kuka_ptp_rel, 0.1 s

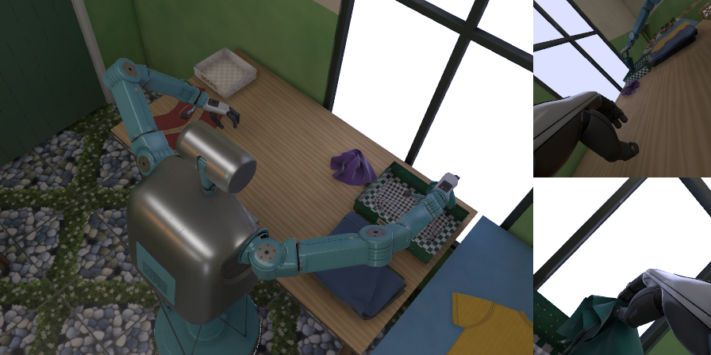R joints 109 43 -125 49 -38 0 153, 793 -445 175, 57 -1 -82, 82 0 57, 0, tips 15 44 122, 21 58 125, 4 58 125. L joints -16 120 -9 108 26 31 59, 479 335 122, 20 -27 -94, -56 76 -34, 40, tips 15 -19 124, 21 -74 126, 4 -74 125. Torso joints 223. Base. Camera -347 -609 1538, 43 38 -82, 69 -72 3

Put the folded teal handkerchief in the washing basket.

R: PTP_REL {A1 -1.34, A2 0.27, A3 1.49, A4 -0.01, A5 -0.43, A6 -0.36, A7 -0.67}
L: GRIP(40.1)
